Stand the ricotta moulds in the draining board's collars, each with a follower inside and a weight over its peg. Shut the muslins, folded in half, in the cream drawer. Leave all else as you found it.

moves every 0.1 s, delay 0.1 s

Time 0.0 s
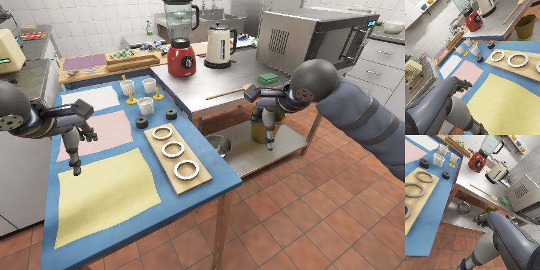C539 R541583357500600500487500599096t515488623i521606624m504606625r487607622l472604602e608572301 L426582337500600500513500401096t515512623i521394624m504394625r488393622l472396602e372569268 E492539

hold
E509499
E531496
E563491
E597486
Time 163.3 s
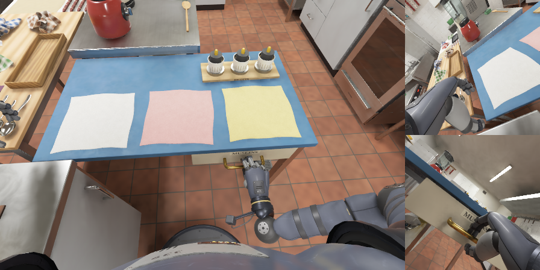C558 R538664320495564576496423564020t515529624i523565625m506563626r490541566l479539560e607605272 L374601320500600500516500401066t515494625i523413625m506412626r490460566l478461560e361545218 E495558

Rt500504500i500496500m500494500
Rt500504500i500496500m500495500
Rt500504500i500496500m500495500
Rt500504500i500496500m500495500
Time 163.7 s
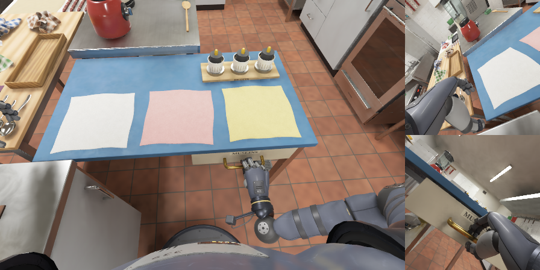C558 R538664320495564576496423564008t515534624i523559625m506555625r490541566l479539560e607605272 L374601320500600500516500401066t515494625i523413625m506412626r490460566l478461560e361545218 E495558

Rt500504500i500496500m500495500
Rt500504500i500496500
Rt500504500i500496500m500499499
Rt500499500i500495500
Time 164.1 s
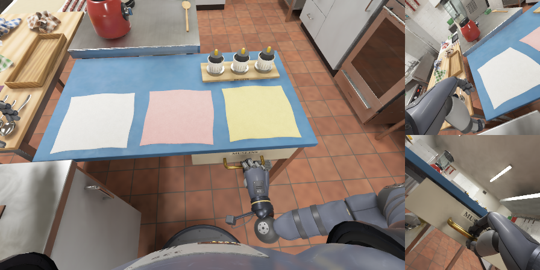C558 R538664320495564576496423564001t515538624i524555625m507552626r490541566l479539560e607605272 L374601320500600500516500401066t515494625i523413625m506412626r490460566l478461560e361545218 E495558

Rt501507498i499497499m499495498r500500499l500500499
Rt502522491i497490495m499488494r500500497l500500497
Rt504534482i496484491m498483490l501500497
Rt505535480i496483491m497483489r500500497
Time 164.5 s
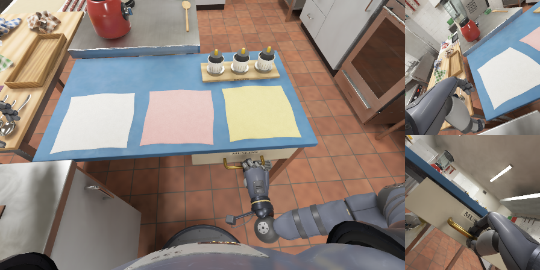C558 R538664321495564576496424564000t516541624i523552625m508549625r490541564l478539558e607605272 L374601320500600500516500401066t515494625i523413625m506412626r490460566l478461560e361545217 E495558

Rt504534481m497484490r500500497l501501498
Rl501501498
Rt503532482i493486493m498487492r500500497l500500498
Rl500500498
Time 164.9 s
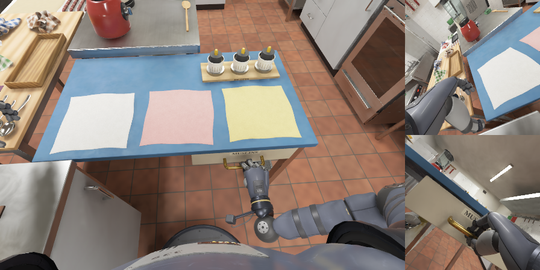C558 R538664321495565576496424564000t517543623i527550624m506546623r490541561l479540555e606605272 L373601320500600500516500401066t515494625i523413625m506412626r490460566l478461560e361545217 E495558

Ri493485493m499488493r500500497l500500498
R499496496
R500496491i495483492r500501497l500501498e500499500
R501495485e501500498
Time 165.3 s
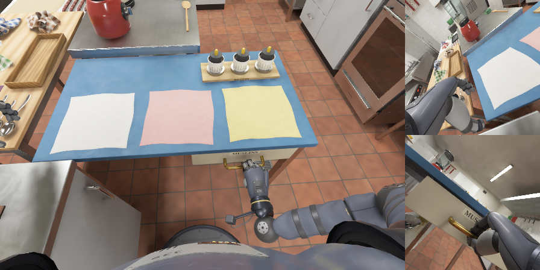C558 R538665320495565576495424564000t516544623i519552624m505546624r490540558l479540553e606606272 L374601320500600500516500401066t515494625i523413625m506412626r490460566l478461560e361545217 E495558

R501495477e502501494
R501495472t503531482m499486491r499501499l500501499
R501495471
R500496471
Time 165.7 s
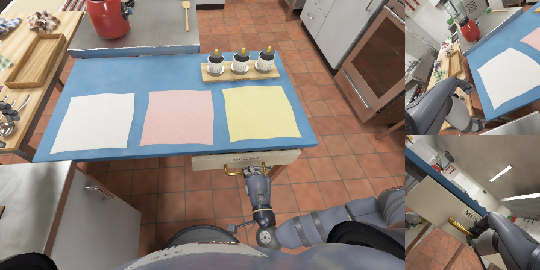C558 R538665313495565576496424564000t516544623i523552625m506546624r490542556l478542551e606606270 L373601320500600500516500401066t515494625i523413625m506412626r490460566l478461560e361545217 E495558

R501496471
R501495471
R501495471
R501496471
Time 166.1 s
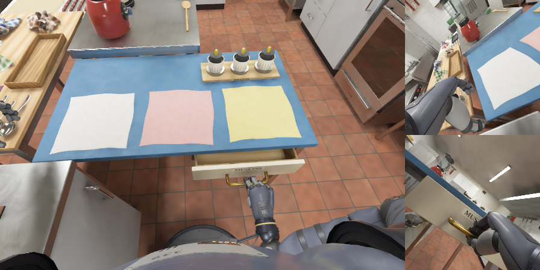C558 R539665304495565576496424565000t516544623i523552625m506546624r490542556l478542551e607607266 L374601320500600500516500401066t515494625i523413625m506412626r490460566l478461560e361545217 E495558

R501496471t502531482i496482490m499487492r500501500e503504482
R501495471e503503480
R501495471e503503479
R501495471e503502477
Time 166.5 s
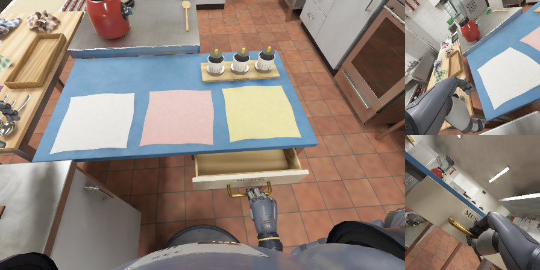C558 R539665294495565576495424565000t516544623i522552624m506546624r490543556l478542551e608609260 L374601320500600500516500401066t515494625i523413625m506412626r490460566l478461560e361545217 E495558

R501495471e504502475
R501495471e503501476
R501495473e502501480
R501495475e502500481
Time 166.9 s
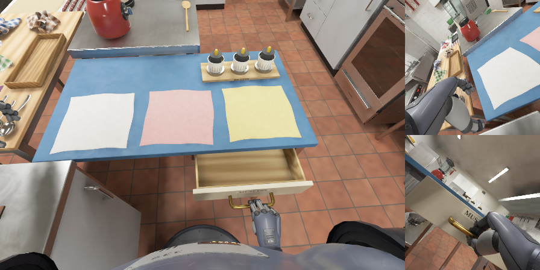C558 R540665285495565576495424564000t516544623i522552624m506546624r490543556l478542551e609610251 L374601320500600500516500401066t515494625i523413625m506412626r490460566l478461560e361545217 E495558

R500495478t501531483e502500482
R500495481e501499485
R500495486
hold
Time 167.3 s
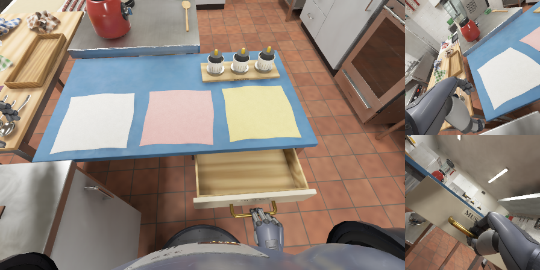C558 R540665279495565576495424564000t516544623i522552624m506546624r490543556l478542551e609610244 L373601320500600500516500401066t515494625i523413625m506412626r490460566l478461560e361545217 E495558

hold
hold
R500495489t500529484i497483492m499489493
R500495484t500528485m499489494
R500495481t504528485i497486494m499487492
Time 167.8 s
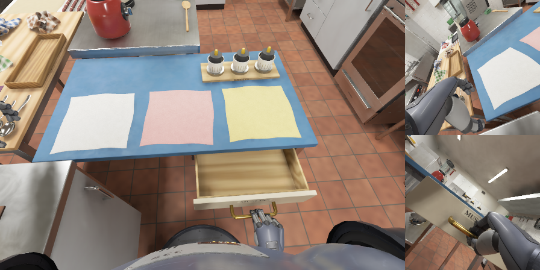C558 R541665278495565576496424564000t516544623i523552624m506546624r490543556l478542551e609610243 L373601320500600500516500401066t515494625i523413625m506412626r490460566l478461560e361545217 E495558

R500495481t503527486e501499486
R500495481m498488492e501499484
R500495482e501498486
R500495487t503526486e501499491
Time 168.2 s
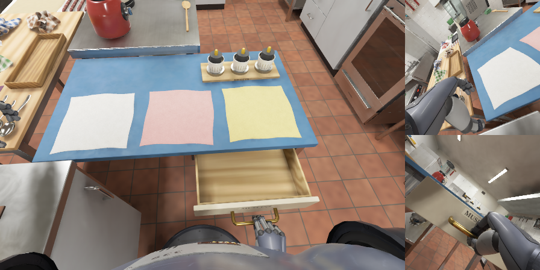C558 R541665273495565576495424564000t516544623i518553625m506547624r490543556l478542551e609610239 L374601320500600500516500401066t515494625i523413625m506412626r490460566l478461560e361545217 E495558

Rm498488492
hold
hold
R500496489
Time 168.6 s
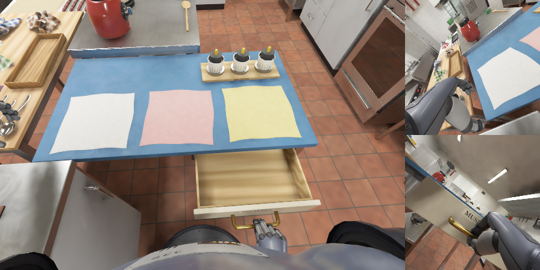C558 R541665271495564576495424564000t516543623i518553625m506546624r490543556l478542551e609610238 L374601320500600500516500401066t515494625i523413625m506412626r490460566l478461560e361545217 E495558

R500496484e500498488
R500495481e500497484
R500495481e500497484
R500496481
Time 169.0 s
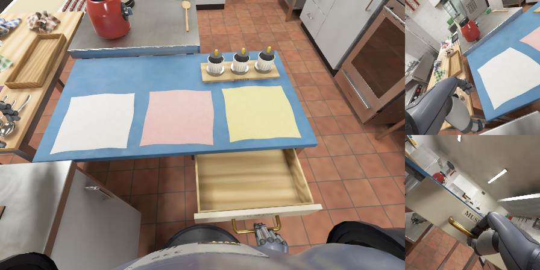C558 R541665268495565576495424564000t516543623i518553625m506546624r490543556l478542551e609610235 L373601320500600500516500401066t515494625i523413625m506412626r490460566l478461560e361545217 E495558

R500495482
R500495486
hold
hold
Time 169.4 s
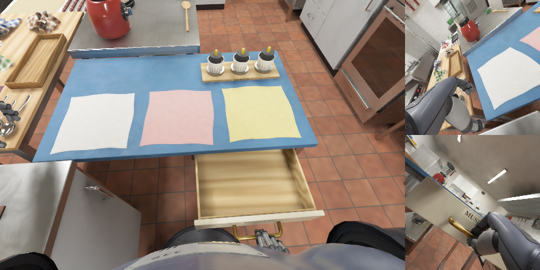C558 R541665264495564576495424564000t516543623i518553625m506546624r490543556l478542551e609609232 L374602320500600500516500401066t515494625i523413625m506412626r490460566l478461560e361545217 E495558

hold
R500496488
R500496483e500498487
R500495479e500497483
R501495479e500497484
R501495479e499497485
